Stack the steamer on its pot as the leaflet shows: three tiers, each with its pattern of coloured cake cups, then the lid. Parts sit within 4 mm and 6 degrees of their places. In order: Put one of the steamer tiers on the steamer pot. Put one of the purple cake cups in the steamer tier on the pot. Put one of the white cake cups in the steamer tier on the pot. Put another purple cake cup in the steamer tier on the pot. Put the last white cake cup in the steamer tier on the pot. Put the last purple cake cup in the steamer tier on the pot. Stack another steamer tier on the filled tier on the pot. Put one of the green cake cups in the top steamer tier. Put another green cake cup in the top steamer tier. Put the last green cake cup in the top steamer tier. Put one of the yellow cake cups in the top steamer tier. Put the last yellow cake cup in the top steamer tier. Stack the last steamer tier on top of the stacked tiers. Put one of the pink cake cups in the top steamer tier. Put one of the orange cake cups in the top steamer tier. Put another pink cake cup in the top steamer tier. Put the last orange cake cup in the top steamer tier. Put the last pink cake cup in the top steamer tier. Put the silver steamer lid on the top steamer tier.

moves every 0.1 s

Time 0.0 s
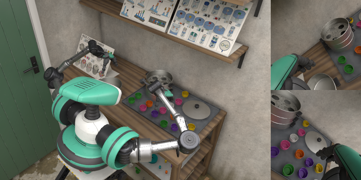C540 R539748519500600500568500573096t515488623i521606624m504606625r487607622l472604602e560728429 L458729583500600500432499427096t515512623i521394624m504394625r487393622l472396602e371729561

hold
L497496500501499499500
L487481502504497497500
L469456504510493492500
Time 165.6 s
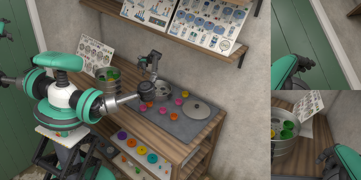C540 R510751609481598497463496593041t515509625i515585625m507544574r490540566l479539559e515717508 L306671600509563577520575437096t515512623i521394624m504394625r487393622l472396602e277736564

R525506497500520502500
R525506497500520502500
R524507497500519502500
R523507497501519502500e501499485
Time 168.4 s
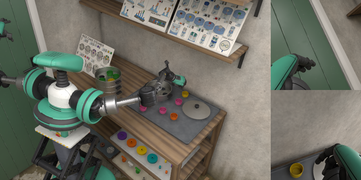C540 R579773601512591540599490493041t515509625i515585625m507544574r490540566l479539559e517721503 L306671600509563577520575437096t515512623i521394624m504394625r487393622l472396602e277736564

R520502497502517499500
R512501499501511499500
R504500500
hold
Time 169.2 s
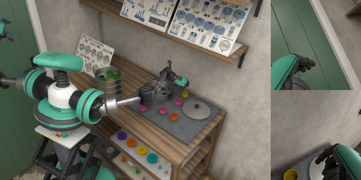C540 R583776601518590540597490480041t515509625i515585625m507544574r490540566l479539559e516725508 L306673600509563577520575437096t515512623i521394624m504394625r487393622l472396602e277738562

R502527499499501501500e507555495 L502522503499500500500e500524485
R502527499e506553496 L502525502e502526490
R501525500e505549497 L501524501e503525497
R500519500500500499500e505544497 L499520500e503522501
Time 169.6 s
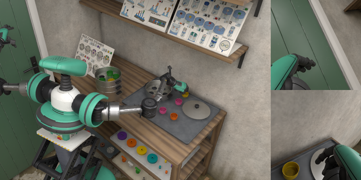C540 R584787601517591539597490479041t515509625i515585625m507544574r490540566l479539559e519747507 L307683601509563577520574436096t515512623i521394624m504394625r487393622l472396602e278748558

R500518500e504546498 L499520499e504521503
R500516499e503549500 L498518497e504520504
R500508499501500500500e501544501 L498511496501500500500e503514504
R500498499e499528502 L498503497e502505503
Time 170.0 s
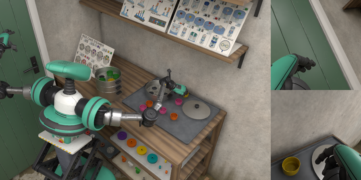C540 R584793600517590539597490480041t515509625i515585625m507544574r490540566l479539559e520766507 L307689600509563577520575437096t515512623i521394624m504394625r487393622l472396602e279756559

Re498511501
hold
L500501499
hold
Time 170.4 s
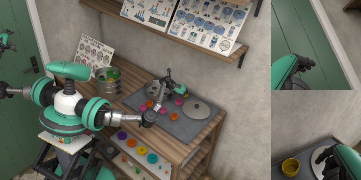C540 R584791600518590540597490480041t515509625i515585625m507544574r490540566l479539559e520769507 L306689599509563577520575437096t515512623i521394624m504394625r487393622l472396602e279756560

R502503503
R508506509
R515510515
R520513521
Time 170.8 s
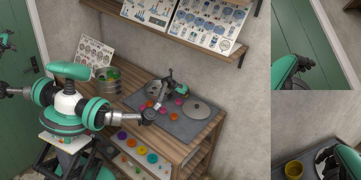C540 R588794604517590540597490480041t515509625i515585625m507544574r490540566l479539559e519769512 L306689599509563577520575437096t515512623i521394624m504394625r487393622l472396602e279756560

R522513523
R520512521500500499500
R515509516
R508505508
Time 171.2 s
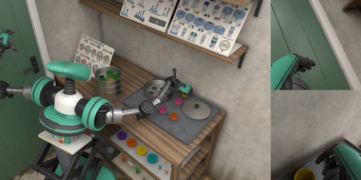C540 R596799612517590539597490480041t515509625i515585625m507544574r490540566l479539559e515768526 L306689600509563577520575437096t515512623i521394624m504394625r487393622l472396602e279756560

hold
hold
hold
hold
R499500504499506500500
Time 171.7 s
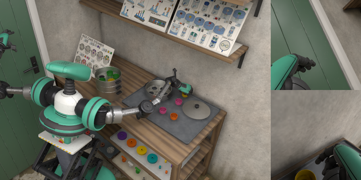C540 R596799612518590540597489480041t515509625i515585625m507544574r490540566l479539559e515768527 L306689600509563577520575437096t515512623i521394624m504394625r487393622l472396602e279756560

R498501506499512500500
R498501509500514500500
R498501507500514500500
R498503505500509500500
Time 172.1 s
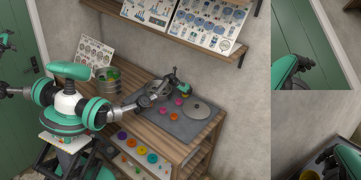C540 R596800615524590535592490463041t515509625i515585625m507544574r490540566l479539559e510765538 L306689600509563577520575437096t515512623i521394624m504394625r487393622l472396602e279756560

R499508501
R500513499
R500515499
R500513500
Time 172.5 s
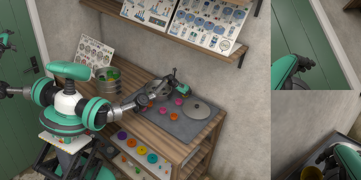C540 R596804615525590535591490460041t515509625i515585625m507544574r490540566l479539559e508766541 L306689600509563577520575437096t515512623i521394624m504394625r487393622l472396602e279756560

R500509500
R500505500
hold
hold
